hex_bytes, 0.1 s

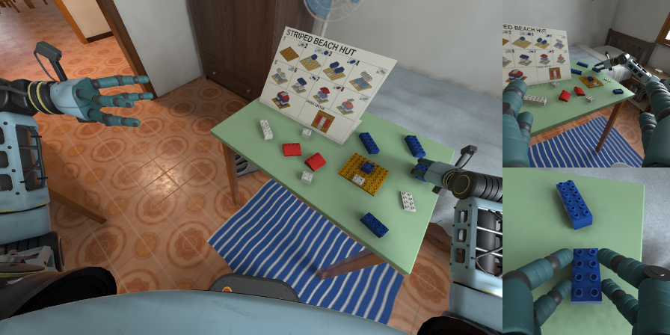R 577 498 346, 36 64 68, 88 0 -47, 22, tips 19 -20 131, 19 18 130, -19 23 131, -19 -23 132. L -233 230 337, 98 13 17, 20 -21 -96, 112, tips 19 66 131, 19 -66 131, -19 -66 131, -19 66 131. Base. Camera 1260, 0 81 58, 100 0 0

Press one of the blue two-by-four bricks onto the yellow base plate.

80474F7557B37FD83FC49800800800800800800800800800800800800800800800800800800000800800800800800800800800800800800800800800800
